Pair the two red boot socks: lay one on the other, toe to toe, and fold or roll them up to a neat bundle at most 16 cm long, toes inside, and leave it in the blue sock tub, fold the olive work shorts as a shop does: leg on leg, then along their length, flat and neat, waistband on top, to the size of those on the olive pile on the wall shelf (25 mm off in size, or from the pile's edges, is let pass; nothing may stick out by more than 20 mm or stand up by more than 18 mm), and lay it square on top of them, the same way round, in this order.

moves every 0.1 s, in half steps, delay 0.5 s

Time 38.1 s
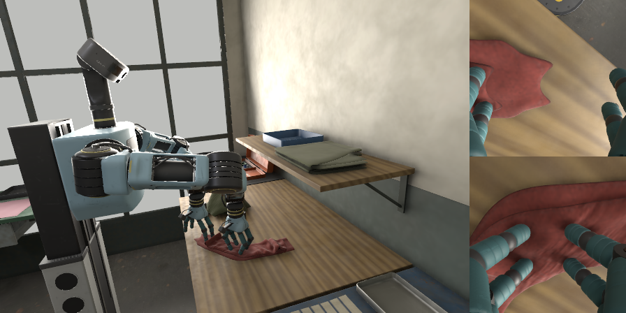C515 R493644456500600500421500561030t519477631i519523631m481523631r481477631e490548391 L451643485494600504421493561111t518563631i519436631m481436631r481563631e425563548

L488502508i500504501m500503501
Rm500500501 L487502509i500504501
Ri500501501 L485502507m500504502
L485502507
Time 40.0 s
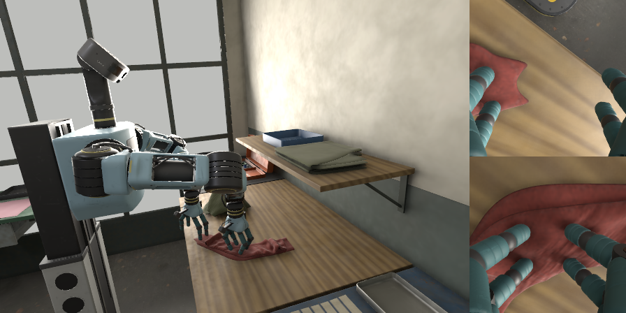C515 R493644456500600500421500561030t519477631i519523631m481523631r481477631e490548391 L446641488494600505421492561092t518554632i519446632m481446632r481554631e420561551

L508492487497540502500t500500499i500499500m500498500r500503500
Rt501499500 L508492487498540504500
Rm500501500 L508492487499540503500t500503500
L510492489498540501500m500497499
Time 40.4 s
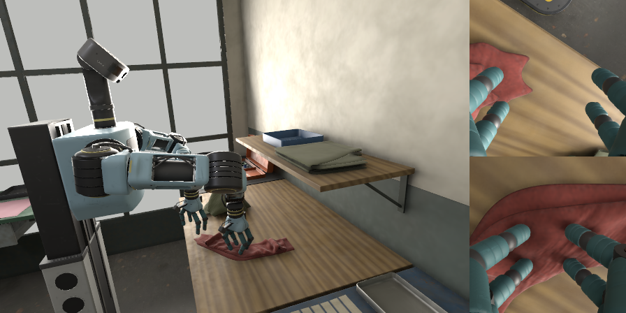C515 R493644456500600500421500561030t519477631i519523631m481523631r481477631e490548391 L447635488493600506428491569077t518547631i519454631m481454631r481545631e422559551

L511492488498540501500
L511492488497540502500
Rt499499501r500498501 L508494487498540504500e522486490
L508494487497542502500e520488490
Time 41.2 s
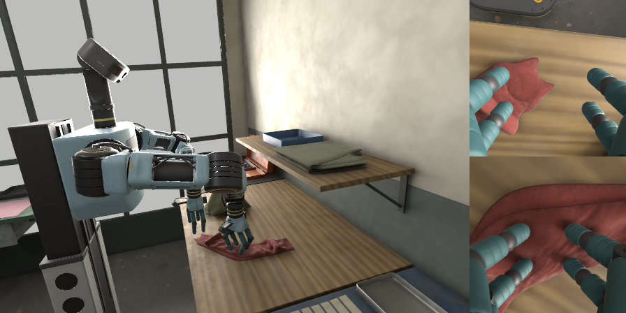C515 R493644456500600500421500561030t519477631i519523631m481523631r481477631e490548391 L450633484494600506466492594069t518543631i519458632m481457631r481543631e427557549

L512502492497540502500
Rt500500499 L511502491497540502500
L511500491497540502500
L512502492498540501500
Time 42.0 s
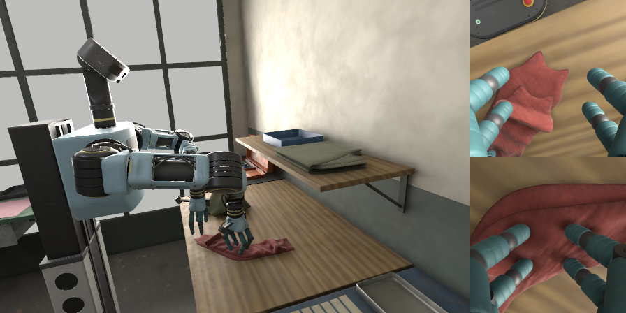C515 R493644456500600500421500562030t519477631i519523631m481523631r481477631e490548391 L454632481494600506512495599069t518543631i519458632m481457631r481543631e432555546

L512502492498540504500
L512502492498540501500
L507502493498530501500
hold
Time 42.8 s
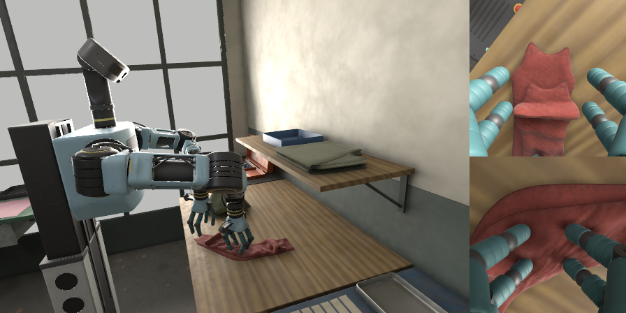C515 R493644456500600500421500561030t519477631i519523631m481523630r481477631e490548391 L458633479493600506555499584069t518543631i519458632m481457631r481543631e436554543

L497502499500498500500t500495500i500504500m500506501r500496500
L496510500500494500500e500500500
L495520503500488500500m500505500r500496500e498504501
L495526503500486500500
L495528503500486500500t500492499i500512498m500512498r500488498
L496526500500490500500t500498500i500503500m500503500r500497500
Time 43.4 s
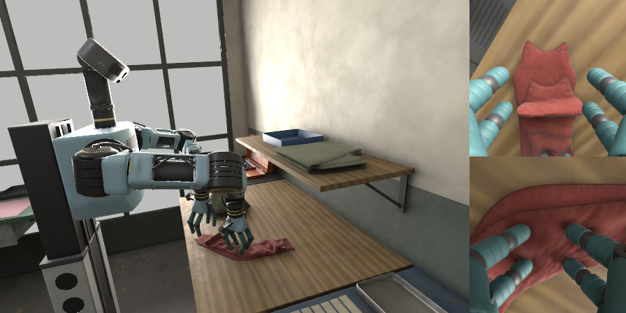C515 R493644456500600500421500561030t519477631i519523631m481523631r481477631e490548391 L459633479494600506561499579069t518543631i519458632m481457631r481543631e436554543

L497526499500492500500t500501500i500500499m500499500r500499500
Rm500501500 L499526498t500503500i500496500
Ri500501501r500499501 L502524499r500503500
hold
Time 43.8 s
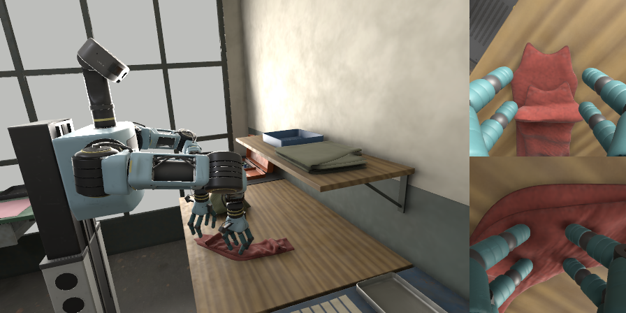C515 R493644456500600500421500561030t519477631i519523631m481523631r481477631e490548391 L458636479493600505557499582061t518538631i519461632m481462631r481539631e436554543

hold
hold
L499500498
hold
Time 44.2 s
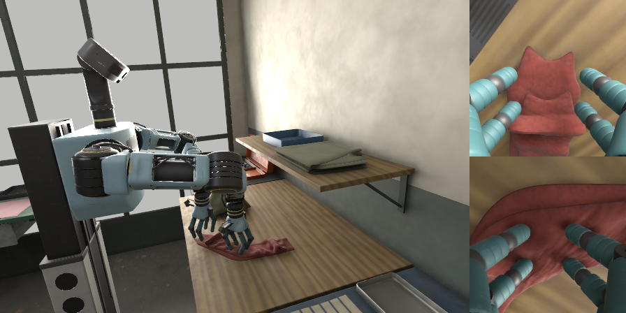C515 R493644456500600500421500561030t519477631i519523631m481523631r481477631e490548391 L458640480493600505552500585056t518537631i519464631m481465631r481535631e436557542

hold
Ri500502501 Lt500495500i500505500m500505500r500495500
hold
Rr500498500 Lt500495500i500505500m500505500r500495500
Lt500495500i500505500m500505500r500495500
Lt500495500i500505500m500505500r500495500
Lt500495500i500505500m500505500r500495500
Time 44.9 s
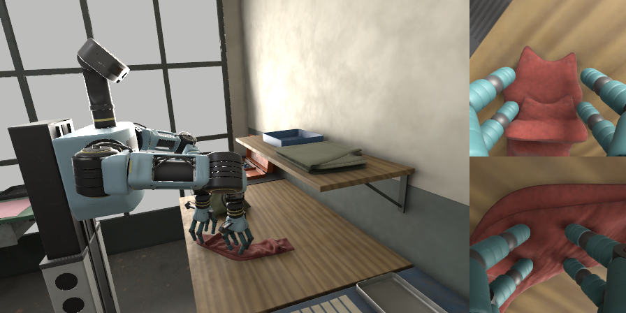C515 R493644456500600500421500561030t519477631i519523631m481523631r481477631e490548391 L458642479493600505552500585057t518537631i519463631m481463631r481537631e436558542

Lt500495500i500505500m500505500r500495500
Ri500502500 Lt500495500i500505500m500505500r500495500
Lt500495500i500505500m500505500r500495500
Lt500496500i500505500m500505500r500495500
Rt500500501 Lt500496500i500505500m500505500r500495500
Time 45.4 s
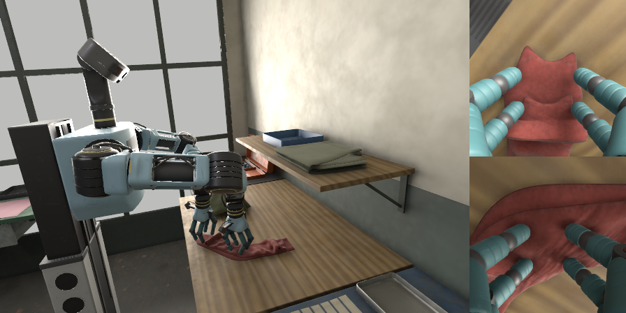C515 R493644456500600500421500561030t519477631i519523631m481523631r481477631e490548391 L458642479493600505552500585044t518529631i519470631m481469631r481531631e436558542

Lt500496500i500505500m500505500r500495500
Lt500496500i500505500m500505500r500495500
Lt500496500i500504500m500505500r500495500
Lt500496500i500504500m500505500r500495500
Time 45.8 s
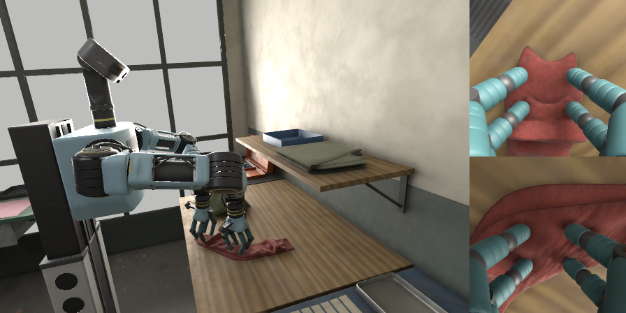C515 R493644456500600500421500561030t519477631i519523631m481523631r481477631e490548391 L458642479493600505552500585032t518524631i519475631m481475631r481526631e436558542

Lt500496500i500504500m500505500r500495500
Rm500501501 Lt500496500i500504500m500505500r500495500
Rt499499500i500501501 Lt500496500i500504500m500505500r500495500
Lt500496500i500504500m500505500r500495500
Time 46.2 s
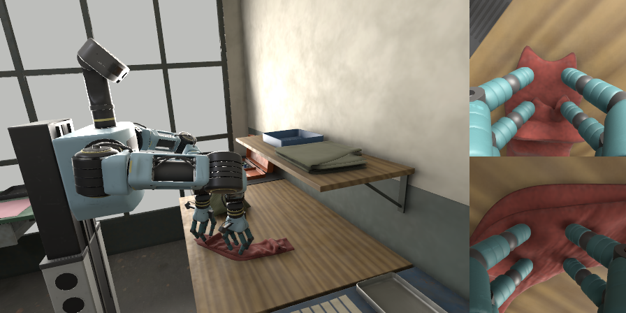C515 R493644456500600500421500561030t519477632i519523631m481523631r481477631e490548391 L458642479493600505552500585022t518519631i519481631m481480631r481520631e436558542

R499504498r500498501 Lt500496500i500504500m500505500r500495500
Rt500499500 Lt500496500i500504500m500505500r500495500
Rt500499499 Lt500496500i500504500m500505500r500495500
Lt500496500i500504500m500505500r500495500
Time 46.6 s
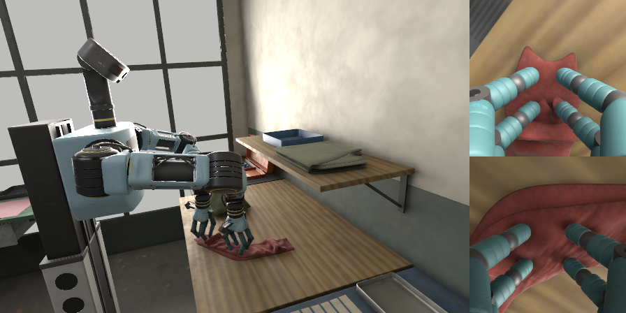C515 R493644456500600500421500561030t519477632i519523631m481523631r481477631e490548391 L458642479493600505552500585013t518514631i519485631m481486631r481515631e436558542

Lt500496500i500504500m500505500r500495500
Rt501499500m500501499 Lt500496500i500499500m500506499r500494499
Ri500501500 Lt500495500m500507499r500493499
Lt500495500
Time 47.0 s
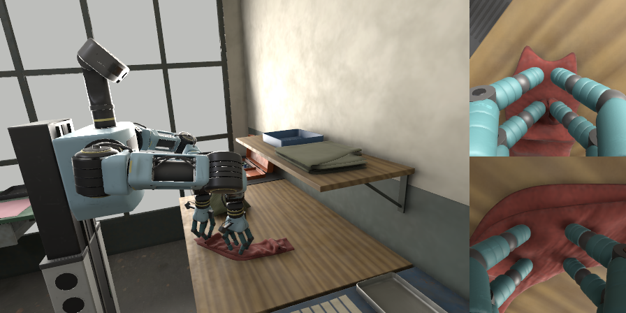C515 R493644456500600500421500561030t518477631i519523631m481523632r481477631e490548391 L458642479493600505552500585004t518509631i519489631m481491631r481509631e436558542

Rt500500501r500498500 Lt500497499i500506498m500507497r500493497
Lt500494496i500514495m500514493r500486493
Lt500490495i500520492m500520490r500480490
Lt500489494i500520491m500521489r500479489
Rm500500501
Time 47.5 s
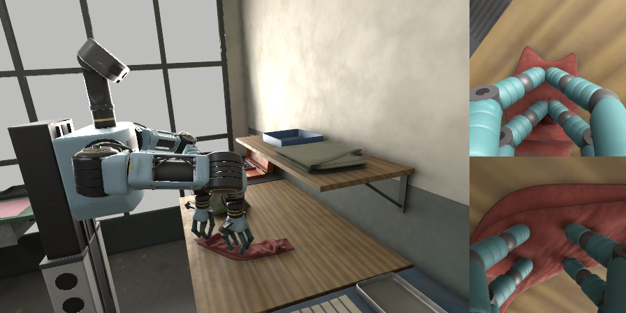C515 R493644456500600500421500561030t519476630i519523631m481523631r481477631e490548391 L458642479493600505552500585000t518504631i519490631m481494633r481506633e436558542

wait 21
Rr500499501
hold
Rt499500500
hold
Rm500500499
hold
hold
Rr500498500
Rt501500499
Rm500500501
Rt501500500
hold
hold
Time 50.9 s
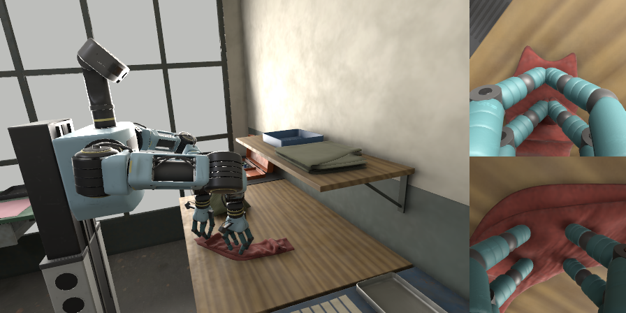C515 R493644456500600500421500561030t519477630i519523631m481523631r481477631e490548391 L458642479493600505552500585000t518503631i519492631m481495632r481505632e436558542

hold
L494496502
L487494506
L482492509
L480492510
Rt500499501m500501500 L482494512
L482498512
L482500512
L480500510t500499499i500505498m500505497r500495497
L479500511t500501500i500503499m500502498r500498498
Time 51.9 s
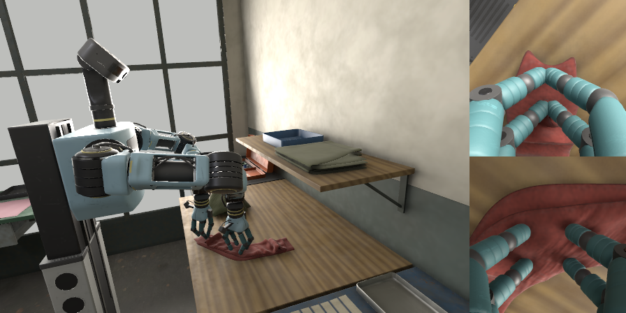C515 R493644456500600500421500561030t519477631i519523631m481523631r481477631e490548391 L457642480493600505552499585000t518503631i519492631m481495632r481505632e435557543

L479500511i500502499m500501498r500498498
L480500513t500499498i500504498m500504497r500496497
Rt499499500 L482500512t500497498i500505498m500505497r500495497
L480500510i500506497m500506497r500494497
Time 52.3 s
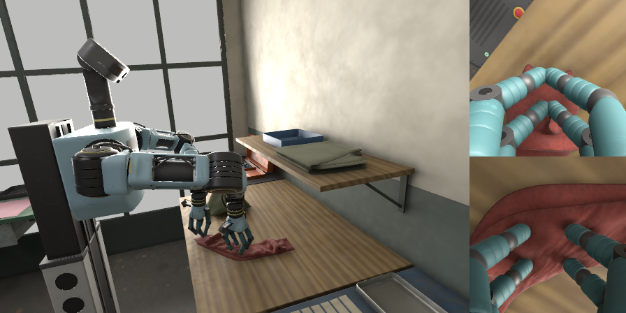C515 R493644456500600500421500561030t519477631i519523631m481523631r481477631e490548391 L454641482493600505552499585000t518503631i519492631m481495632r481505632e432556545

L480500510
Rt500499500 L485500507i500505498
hold
hold
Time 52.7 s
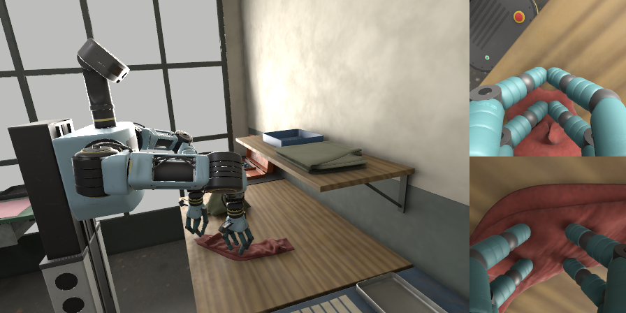C515 R493644456500600500421500561030t519477631i519523631m481523631r481477631e490548391 L450641484493600505552500585000t518505631i519492631m481493632r481506632e430556547

Lr500495498
hold
Lm500505498
L500490500t500503501i500499500m500499500r500501500
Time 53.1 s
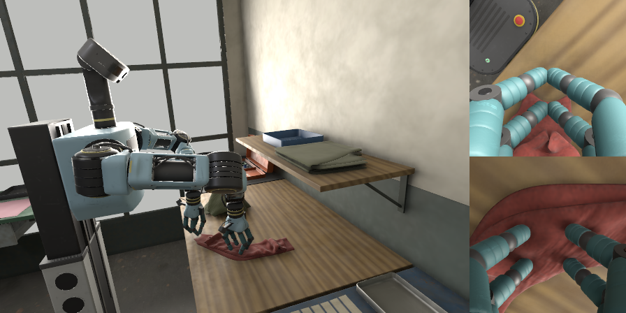C515 R493644456500600500421500561030t518477631i519523631m481523631r481477631e490548391 L447641486493600505552500585000t518505631i519493631m481494631r481506631e427556549

L500472500t500525505i500477505m500476505r500524505
L501462497500496500500t500545504i500453503m500450502r500550502
Rt501499500 L504466495500486500500t500551500i500446500m500444499r500556499
L506478494502474499500t500538496i500459496m500458496r500542496
L509488492501466497500m500478495r500522495
L509492492501462497500t500508497i500491497m500492497r500508497
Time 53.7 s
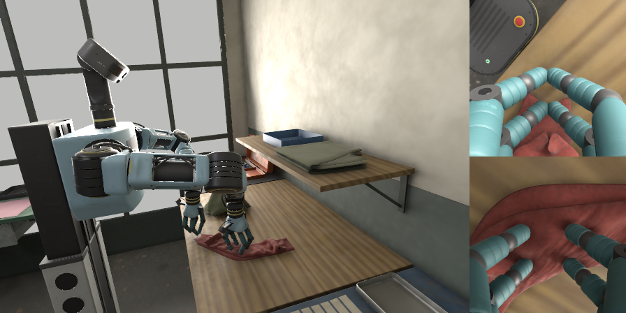C515 R493644456500600500421500561030t518477631i519523631m481523631r481477631e490548391 L447641487493600505552500585000t518507631i519492631m481493631r481507632e427556549

L511492491501460497500
L509494492503460498500i500499499m500500499r500500499e508500495
L509494492503460498500
Rt499500500 L509494492503460498500t500499500i500501500m500501500r500499500
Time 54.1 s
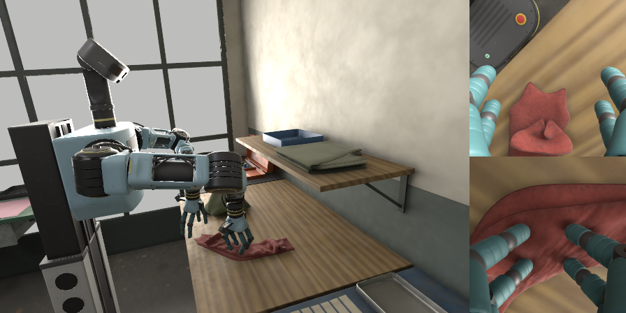C515 R493644456500600500421500561030t519477631i519523631m481523631r481477631e490548391 L448636486493600505545499589102t518559633i519441633m481440633r481560633e426554550

L511494491502462496500
Rr500498501 L510494489501462497500
L510494489501462497500
Rt500500501 L509494492502460499500
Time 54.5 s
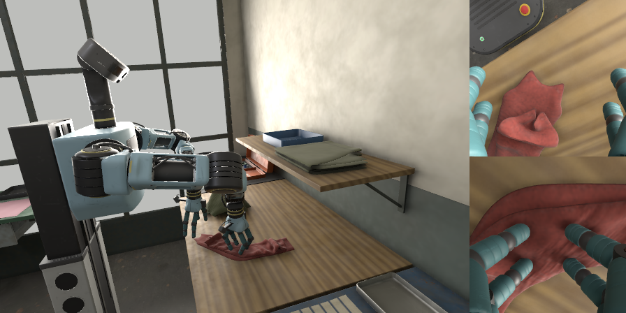C515 R493644456500600500421500561030t519477631i519523631m481523631r481477631e490548391 L450634485493600504523498597111t518564631i519436631m481436631r481564631e427555550

L509496492503460498500
L510496493503460498500
Rm500501500 L509498492502462496500
L510500493501462497500
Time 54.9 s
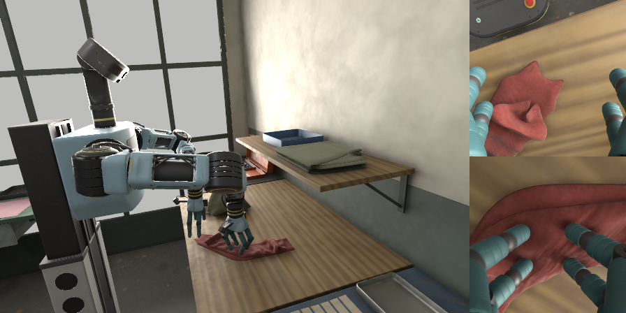C515 R493644456500600500421500561030t518477631i519523631m481523631r481477631e490548391 L451634484494600504501496600110t518563631i519437631m481437631r481563631e428555549

Rr500498500 L510500493502462499500
Ri500501501 L510500493502460499500
L509500492503460498500
L510500493503460498500
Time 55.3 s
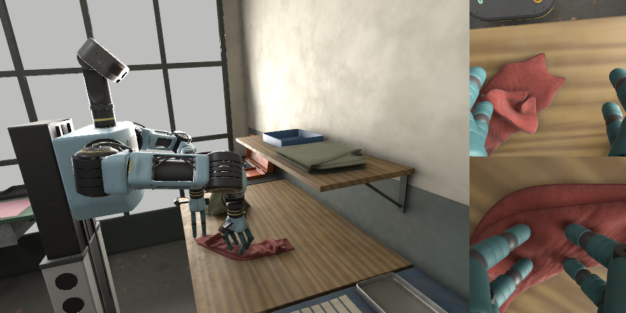C515 R493644456500600500421500561030t518477632i519523631m481523631r481477631e490548391 L453633482494600504479495598110t518563631i519437631m481437631r481563631e428556548

Rt500500499 L510502493503460498500e508502495
L508502495502462499500
Ri500501500 L507500493502462499500
L508500495502462499500
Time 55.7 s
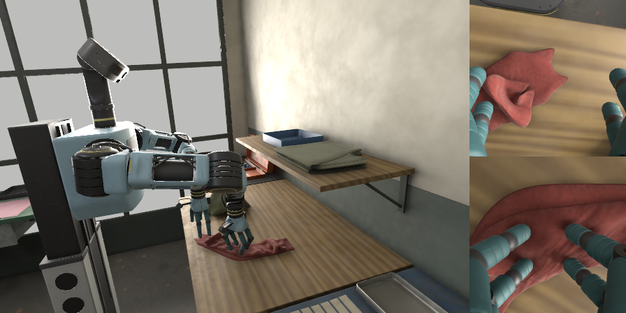C515 R493644456500600500421500561030t518477632i519523631m481523631r481477631e490548391 L455633482494600503457494590110t518563631i519437631m481437631r481563631e429558547

L510500493503460498500
L508504495503462498500
Rt501499501m500501501 L506512494502468496500
L504524495501478497500
